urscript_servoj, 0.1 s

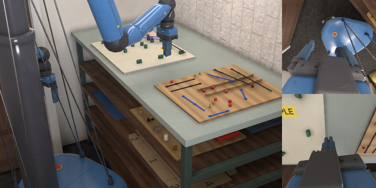R joints 5 11 99 0 -110 10, 495 -254 848, -1 -1 -100, -27 -96 1, 3. L joints 0 -37 99 0 -61 0, 150 216 628, 0 0 -100, 0 -100 0, 94. Torso joints 683. Base. Camera -876 -1206 1508, 69 56 -46, 62 -79 -4
servoj([0.0895, 0.1945, 1.7231, -0.0070, -1.9226, 0.1829]) # right
rq_move(246) # right
servoj([0.0019, -0.6525, 1.7245, -0.0006, -1.0722, -0.0017]) # left
rq_move(0) # left
set_torso([0.683])
set_base([0.000, 0.000, 0.0000])

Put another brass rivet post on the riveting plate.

servoj([-0.0381, 0.2748, 1.6112, 0.0006, -1.8870, 0.3133]) # right
rq_move(239) # right
servoj([0.0032, -0.6525, 1.7242, 0.0000, -1.0719, -0.0032]) # left
